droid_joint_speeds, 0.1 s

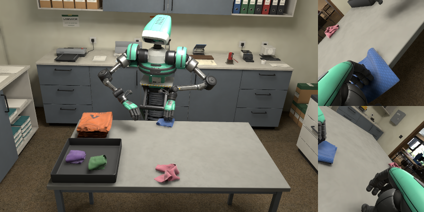R joints 55 42 -59 88 87 -42 -33, 563 -71 79, 15 24 -96, 48 83 29, 26, tips 15 26 125, 21 68 125, 4 68 125, -13 68 122, -28 70 110. L joints 30 56 -55 129 23 -71 57, 396 140 19, -4 0 -100, -99 16 4, 51, tips 15 -15 124, 21 -82 125, 4 -79 125, -13 -79 122, -28 -81 109. Torso joints 286. Base. Camera 2235 295 1012, -89 -11 -44, -14 99 3

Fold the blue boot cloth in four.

[0.00, 0.00, 0.00, 0.00, 0.00, 0.00, 0.00, 0.72, 0.000, 0.000, 0.000, 0.000, 0.000, 0.000, 0.000, 0.000, 0.000, 0.000, 0.000, 0.000, 0.000, 0.000, 0.000, -0.27, 0.13, -0.04, 0.12, -0.59, 0.32, 0.28, 0.39, 0.000, 0.000, 0.000, 0.000, 0.000, 0.000, 0.000, 0.000, 0.000, 0.000, 0.000, 0.000, 0.000, 0.000, 0.000, 0.000, 0.000, 0.000, 0.00]
